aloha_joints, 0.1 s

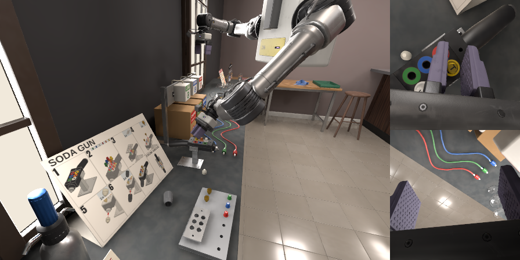R joints 25 93 -17 134 -83 91 16, 326 -402 510, 4 3 -100, 47 -88 -1, 94. L joints 50 18 -105 102 6 -99 -59, 418 59 166, 65 28 -70, 39 -92 0, 19. Torso joints 636. Base. Camera 517 824 549, -11 -90 -42, -99 11 1
[0.869, 0.314, -1.835, 1.784, 0.105, -1.721, -1.030, 0.20, 0.438, 1.621, -0.292, 2.345, -1.441, 1.591, 0.272, 1.00, 0.636, 0.000, 0.000, 0.000]

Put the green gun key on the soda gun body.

[0.878, 0.319, -1.828, 1.806, 0.113, -1.738, -1.036, 0.28, 0.438, 1.619, -0.292, 2.345, -1.442, 1.593, 0.272, 1.00, 0.636, 0.000, 0.000, 0.000]
